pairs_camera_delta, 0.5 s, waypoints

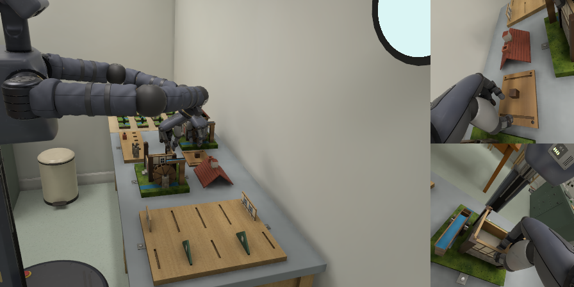R -170 17 1296, -6 92 39, -97 3 -22, 0, tips 15 35 125, 17 51 125, 6 44 69, -10 41 61, -21 41 55. L -87 -5 1511, -7 92 38, -74 -30 60, 20, tips 15 -22 124, 16 -72 126, 7 -44 74, -10 -40 66, -21 -39 59. Base. Camera 1499, 6 -92 -39

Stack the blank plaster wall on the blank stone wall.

R: position x=+0 y=-13 z=-6 rotation rx=-0.1 ry=-0.2 rz=+0.4 grip=+6 thumb thumb_x=+0 thumb_y=-8 thumb_z=+0 index index_x=-1 index_y=+11 index_z=+1 middle middle_x=+0 middle_y=+0 middle_z=+1 ring ring_x=+0 ring_y=+0 ring_z=+2 little little_x=+0 little_y=-1 little_z=+0 | L: position x=+0 y=+0 z=+0 grip=-1 thumb thumb_x=+0 thumb_y=+0 thumb_z=+0 index index_x=+0 index_y=+0 index_z=+0 middle middle_x=+0 middle_y=+0 middle_z=+0 ring ring_x=+0 ring_y=+0 ring_z=+0 little little_x=+0 little_y=+0 little_z=+0 | base forward=+0 left=+0 turn_left=+0.0
